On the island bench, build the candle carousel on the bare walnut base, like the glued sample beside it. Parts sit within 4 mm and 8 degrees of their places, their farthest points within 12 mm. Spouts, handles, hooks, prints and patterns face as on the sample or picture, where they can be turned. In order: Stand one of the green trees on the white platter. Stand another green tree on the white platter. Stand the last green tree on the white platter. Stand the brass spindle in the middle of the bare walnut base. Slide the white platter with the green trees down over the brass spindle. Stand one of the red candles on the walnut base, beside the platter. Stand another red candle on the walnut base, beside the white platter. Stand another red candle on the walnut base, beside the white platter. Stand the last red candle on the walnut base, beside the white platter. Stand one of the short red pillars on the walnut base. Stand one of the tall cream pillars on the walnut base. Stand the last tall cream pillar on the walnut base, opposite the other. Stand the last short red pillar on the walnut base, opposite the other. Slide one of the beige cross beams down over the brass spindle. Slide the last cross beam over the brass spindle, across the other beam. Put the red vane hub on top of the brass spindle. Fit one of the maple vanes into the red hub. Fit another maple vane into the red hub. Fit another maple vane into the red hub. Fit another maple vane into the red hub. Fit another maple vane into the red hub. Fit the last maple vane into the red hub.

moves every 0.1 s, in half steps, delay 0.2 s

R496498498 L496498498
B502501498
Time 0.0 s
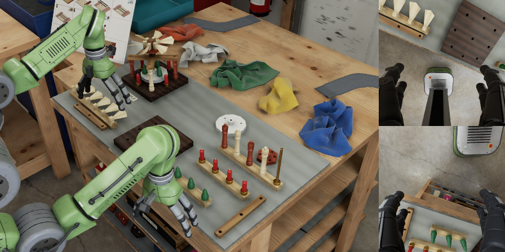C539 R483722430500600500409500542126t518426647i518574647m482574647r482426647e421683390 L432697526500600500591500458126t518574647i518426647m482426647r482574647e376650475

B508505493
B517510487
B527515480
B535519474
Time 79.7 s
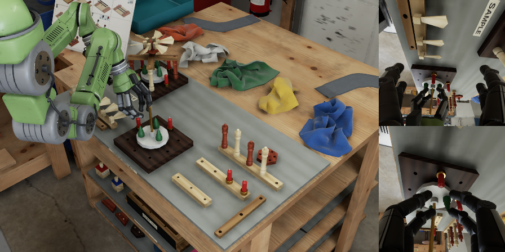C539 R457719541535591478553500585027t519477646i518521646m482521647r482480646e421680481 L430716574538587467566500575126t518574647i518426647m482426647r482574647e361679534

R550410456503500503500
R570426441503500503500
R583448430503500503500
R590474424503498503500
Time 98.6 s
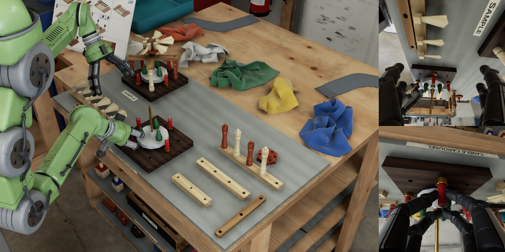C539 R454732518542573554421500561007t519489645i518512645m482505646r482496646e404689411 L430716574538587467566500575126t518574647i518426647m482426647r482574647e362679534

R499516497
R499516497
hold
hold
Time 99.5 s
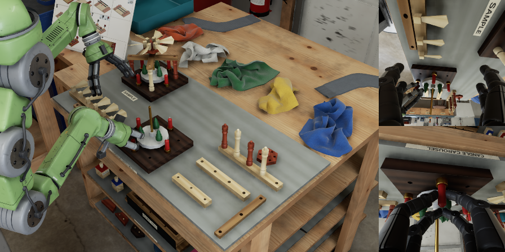C539 R454733518542573554421500561009t518488646i518513646m482506646r482495647e404689411 L430716574538587467566500575126t518574647i518426647m482426647r482574647e362679534

R499488497t500499499i500502499m500502499r500499499
R498468499t500494500i500505500m500506500r500494500
R498450499t500489501i500511500m500515500r500484500
R503436499497496501500i500510500
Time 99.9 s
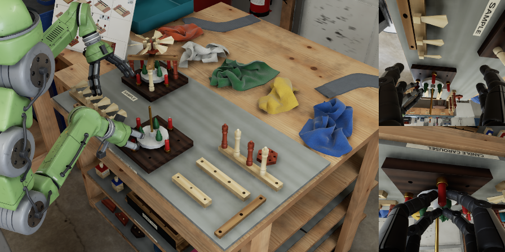C539 R454732518542573554421500561013t518486646i518515646m482508647r482493647e404689411 L430716574538587467566500575126t518574647i518426647m482426647r482574647e362679534

R511426500494492504500t500495501i500505501
R531414503490486507500t500499500i500500501
R554410506485480509500t500501500
R586422509483476510500
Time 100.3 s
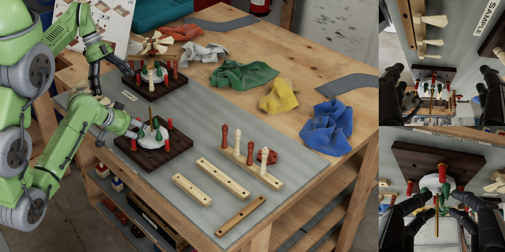C539 R455720518540574554419501559032t518476647i518525646m482521647r482479647e404688413 L430716574538587467566500575126t518574647i518426647m482426647r482574647e362679534

R608444513482476512500
R623470513483476510500
R626488512481476509500
R625504509480476506500
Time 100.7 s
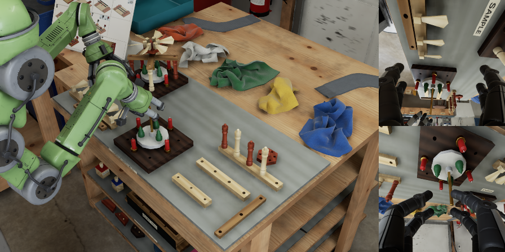C539 R470705520526582550411500545030t518477647i518523647m482523647r482477647e410688436 L430716574538587467566500575126t518574647i518426647m482426647r482574647e362679534

R625512509480476506500
R620524509481476505500e609450561 Le500502500
R616530510479478504500
R607538510479478502500
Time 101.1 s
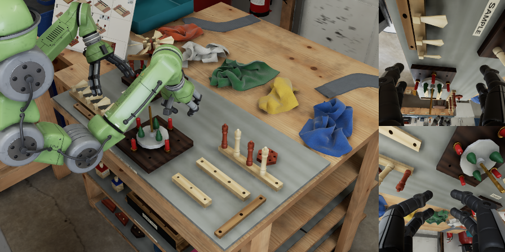C539 R500705523511591541404499527030t518477647i518523647m482523647r482477647e439679458 L430716574538587467566500575126t518574647i518426647m482426647r482574647e361679534

R594544511480478500500
R568548508485482500500
R544550504490488498500
R519550502495494498500
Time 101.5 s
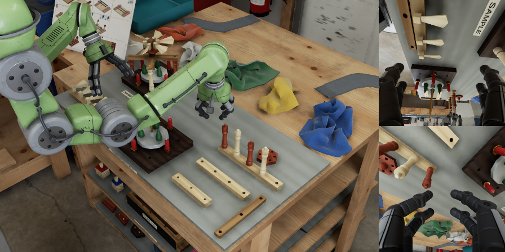C539 R521713525502596529401499511030t518477647i518523647m482523647r482477647e457669468 L430717574538587467566500575126t518574647i518426647m482426647r482574647e361679534

R502544501
R496534500
R496526500
R496520500
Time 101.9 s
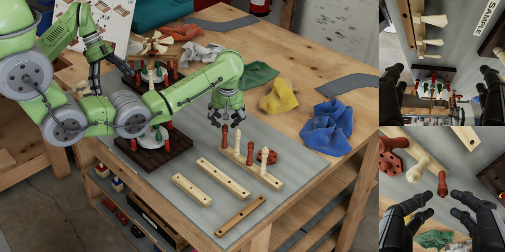C539 R526722526501597526400499507030t518477647i518523647m482523647r482477647e459669469 L430716574538587467566500575126t518574647i518426647m482426647r482574647e361679534

R498514499
R498506499
hold
hold
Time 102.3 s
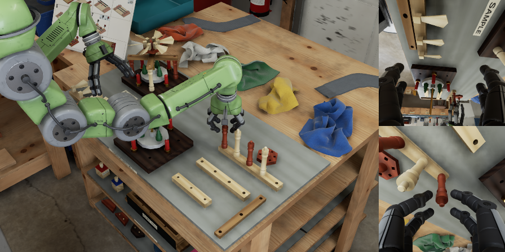C539 R526726526502597526400500507030t518477647i518523647m482523647r482477647e459671469 L430716574538587467566500575126t518574647i518426647m482426647r482574647e361679534

hold
hold
Rt500503500i500496500m500497500r500503500
Rt500505500i500494500m500495500r500506500
Rm500495500
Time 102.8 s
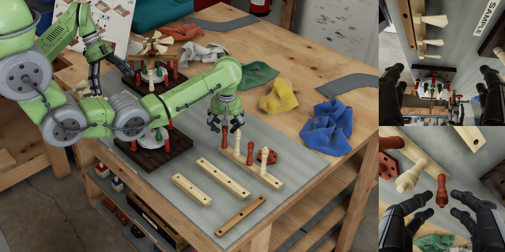C539 R525726526502597526400500507030t518477647i518523647m482523647r482477647e459671469 L430716574538587467566500575126t518574647i518426647m482426647r482574647e361679534

Rt500505500i500494500m500495500r500506500
Rt500505500i500494500m500495500r500506500
Rt500505500i500494500m500495500r500506500
Rt500505500i500494500m500495500r500506500
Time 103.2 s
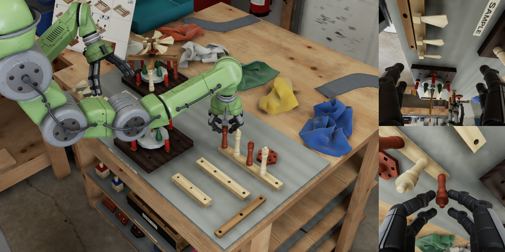C539 R526726526502597526400500507017t518483647i518517647m482517647r482483647e459671469 L430716574538587467566500575126t518574647i518426647m482426647r482574647e361679534

Rt500499500i500499499m500495500
Rt500506498i500490496m500493497r500507497
Rt500515493i500477489m500481491r500519490
Rt500523488i500468482m500473484r500528483
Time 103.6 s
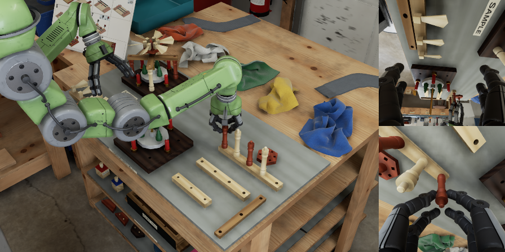C539 R525726526502597526400500507014t518484647i518515648m482512647r482490647e459671469 L430716574538587467566500575126t518574647i518426647m482426647r482574647e361679534

R498494499t500521489i500470483m500478487r500522486
R499486497t500520490i500470484m500480488r500521488
R499478497m500480489
R496472498500502500500
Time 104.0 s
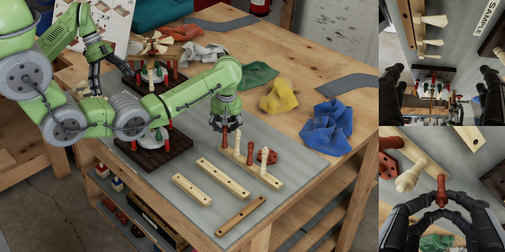C539 R525726526502597526400500507010t518487646i518513646m482506644r482496643e459671469 L430716574538587467566500575126t518574647i518426647m482426647r482574647e361679534

R484462502500510500500
R465456504500520500500
R437458509500530500500
R412468511500538500500
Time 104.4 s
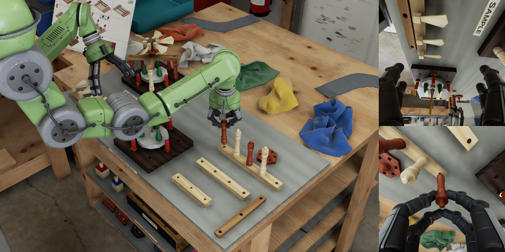C539 R523718526504597526401500514010t518487646i518513647m482506644r482496644e456671469 L430716574538587467566500575126t518574647i518426647m482426647r482574647e361679534

R400480515500542500500
R399492517500542500500
R406502515499542502500
R421510511499540502500
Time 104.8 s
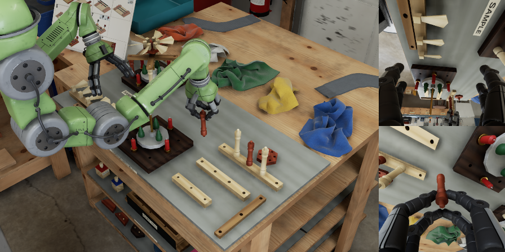C539 R507714528511596524408500538010t518487646i518513647m482506644r482496644e445675466 L430716574538587467566500575126t518574647i518426647m482426647r482574647e361679534

R440520508499536502500
R460526506502528501500
R479526502502514501500
R492520499
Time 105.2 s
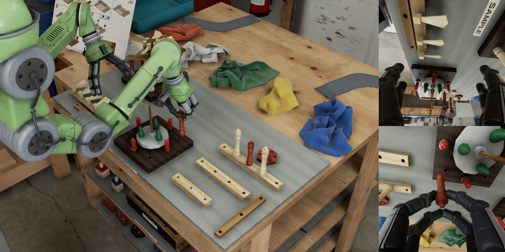C539 R491717531517597520423500564010t518487646i518513647m482506644r482496644e433682463 L430716574538587467566500575126t518574647i518426647m482426647r482574647e362679534

R496512498499500502500
hold
hold
hold
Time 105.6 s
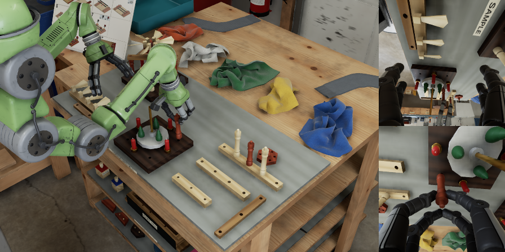C539 R490720531517597520424500565010t518487646i518513647m482506644r482496644e432683462 L430716574538587467566500575126t518574647i518426647m482426647r482574647e361679534

R499498497502500501500
R500500496504500502500
R500504496503500503500
R499508497
R498510499
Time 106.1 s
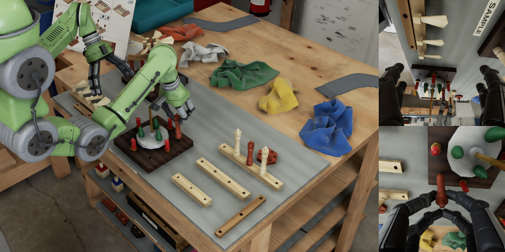C539 R490720531516597521424499565010t518487646i518513647m482506644r482496644e432683462 L430716574538587467566500575126t518574647i518426647m482426647r482574647e361679534

R498508499
R498508499
R499510497
R499514497
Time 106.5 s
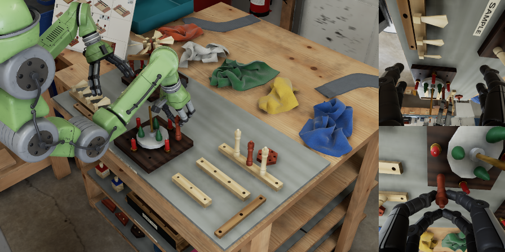C539 R490722531515597521424497565010t518487646i518513647m482506644r482496644e432683462 L430716574538587467566500575126t518574647i518426647m482426647r482574647e361679534

R499516497
R499518497
R499520497
R497522497
